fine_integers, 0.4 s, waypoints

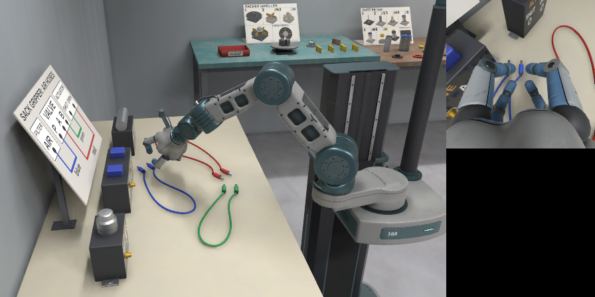R -287 -634 77, -63 -41 -65, 1 84 -54, 34, tips 0 -27 157, 27 0 158, 0 27 158, -27 0 158. Base. Camera 1026 -643 747, -88 16 -45, 18 98 0
-28689,-63429,7729,-2617,-23752,6938,3414,0,-2656,15737,2682,0,15753,0,2658,15761,-2656,0,15760,0,0,0

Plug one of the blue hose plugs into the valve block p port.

-29484,-64346,6844,-3038,-23446,6755,3388,0,-2639,15680,2697,0,15694,0,2602,15751,-2601,0,15751,-3,-1,6
